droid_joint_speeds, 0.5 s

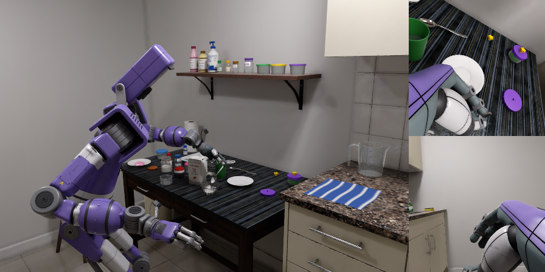R joints -28 23 32 129 -45 -29 128, 321 -489 151, 81 -13 -58, 24 -82 52, 35, tips 15 22 124, 24 72 125, 6 72 125, -10 40 66. L joints 45 63 -32 119 34 -56 133, 539 240 160, 51 -67 -54, -51 -74 44, 0, tips 16 -40 124, 24 -52 125, 6 -52 125, -10 -43 56. Torso joints 424. Base. Camera 249 -1396 710, 11 97 -23, 99 -12 -2

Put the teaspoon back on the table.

[0.00, 0.00, 0.00, 0.00, 0.00, 0.00, 0.00, 0.63, 0.000, 0.000, 0.000, 0.000, 0.000, 0.000, 0.000, 0.000, 0.000, 0.000, 0.000, 0.000, 0.56, -0.48, -0.10, -0.21, 0.22, -0.92, 0.37, 1.00, 0.000, 0.000, 0.000, 0.000, 0.000, 0.000, 0.000, 0.000, 0.000, 0.000, 0.000, 0.000, 0.001, 0.000, 0.000, 0.000]
